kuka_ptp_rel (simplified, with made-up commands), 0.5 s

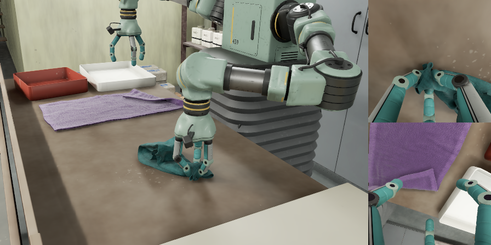R joints 117 59 -112 121 -109 101 -58, 410 -295 155, 0 1 -100, -9 -100 -1, 107, tips 0 -62 147, 53 31 147, -53 31 147. L joints 66 58 -69 103 -140 113 -4, 472 351 17, 0 0 -100, 99 -15 0, 7, tips 0 10 147, 7 -7 148, -12 -9 145. Torso joints 325. Base. Camera 838 1010 440, -42 -83 -37, -89 45 2

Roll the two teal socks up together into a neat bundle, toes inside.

R: PTP_REL {A1 0.03, A2 0.07, A3 0.00, A4 0.12, A5 -0.03, A6 -0.01, A7 0.06}
R: GRIP(107.2)
L: PTP_REL {A1 20.83, A2 -14.34, A3 -22.45, A4 -4.31, A5 -5.45, A6 18.57, A7 0.93}
L: GRIP(0.0)
